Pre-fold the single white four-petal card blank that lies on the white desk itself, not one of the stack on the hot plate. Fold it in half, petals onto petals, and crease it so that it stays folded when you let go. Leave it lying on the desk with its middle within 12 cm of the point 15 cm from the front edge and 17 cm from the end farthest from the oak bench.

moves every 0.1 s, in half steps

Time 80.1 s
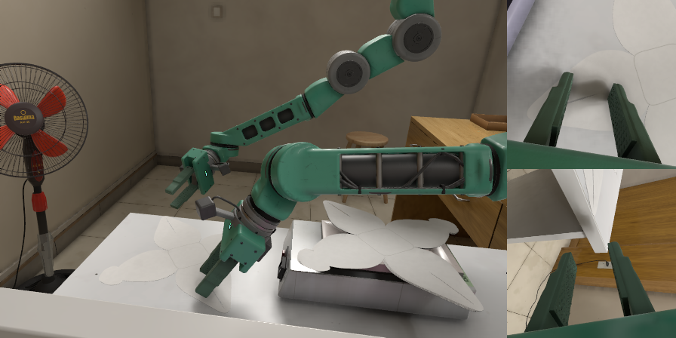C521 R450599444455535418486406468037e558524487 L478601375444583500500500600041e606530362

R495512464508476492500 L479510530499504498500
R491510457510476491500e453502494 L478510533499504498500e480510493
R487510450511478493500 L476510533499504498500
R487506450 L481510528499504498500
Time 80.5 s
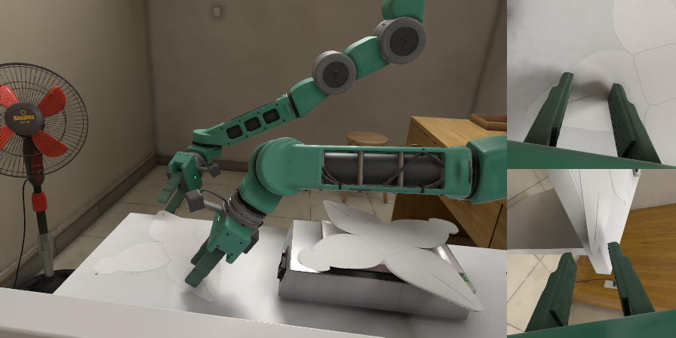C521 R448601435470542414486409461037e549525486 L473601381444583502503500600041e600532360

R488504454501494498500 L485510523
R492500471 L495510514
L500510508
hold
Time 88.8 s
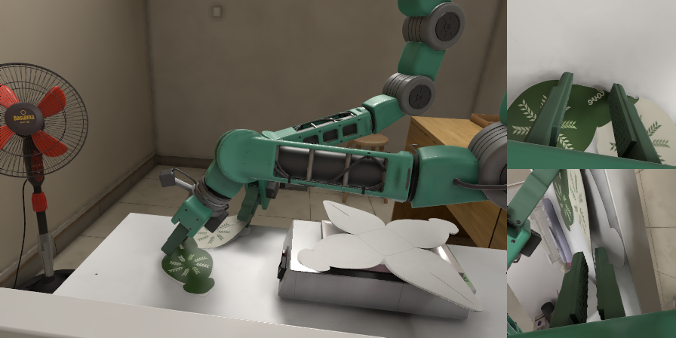C521 R494596414470542415513591540015e599537488 L461601402447583518533500594041e584538362

R507486517 L506516498
R511488532 L502496499
R517488547 L502472499500500500500
R524488566 L504436499
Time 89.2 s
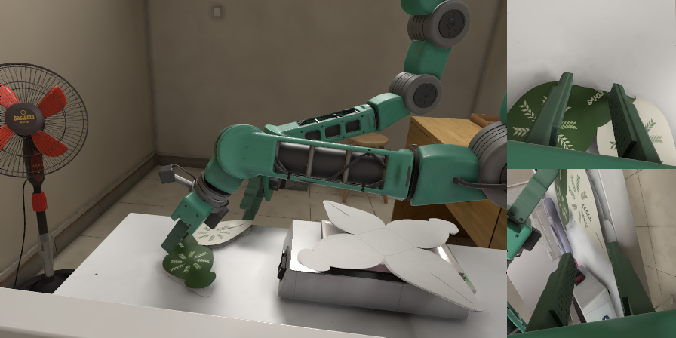C521 R496594422470543415513590540037e603535487 L461597402448583518533500594041e584538362

R527482578 L509408495
R529482583 L515396494
R529480583 L519398493
R525482570 L519414495
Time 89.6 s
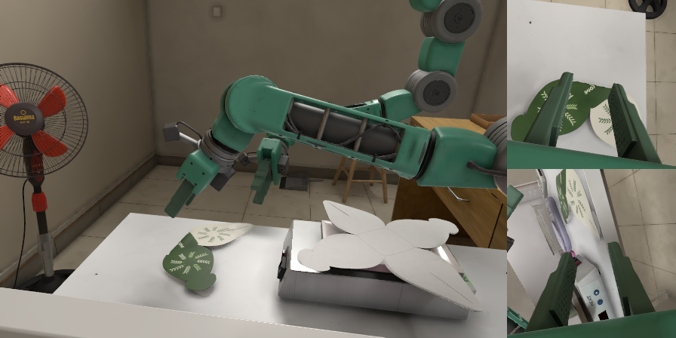C521 R501591436470542415513591540037e609533482 L464580400447583518533500594041e587536361

R518484553 L517436495
R510490530 L510464497
hold
R500500500502500499500
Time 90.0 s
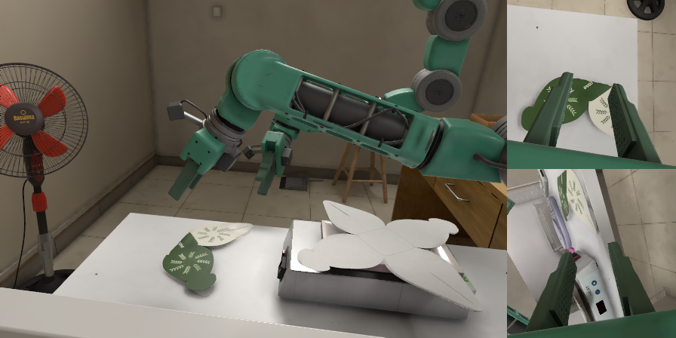C521 R504588443470542415513591540037e611532478 L466571400447583518533500594041e588534360

hold
R500502500
hold
hold
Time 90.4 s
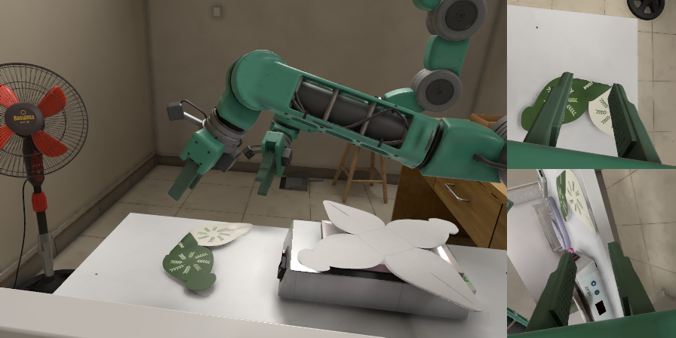C521 R504589443470543415513590541037e611532478 L466571400447583518533500594041e588534360

hold
hold
hold
hold
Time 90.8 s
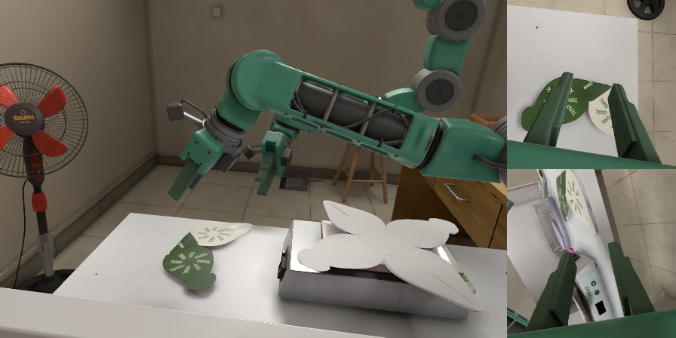C521 R504589443470543415513590541037e611532478 L466571400447583518533500594041e588534360

hold
hold
hold
hold
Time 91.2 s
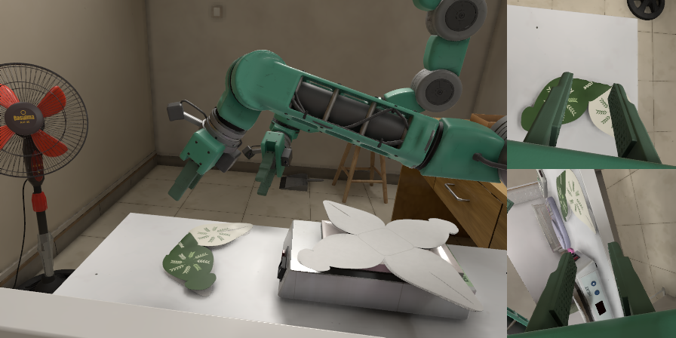C521 R504589443470543415513590541037e611532478 L466571400447583518533500594041e588534360

done
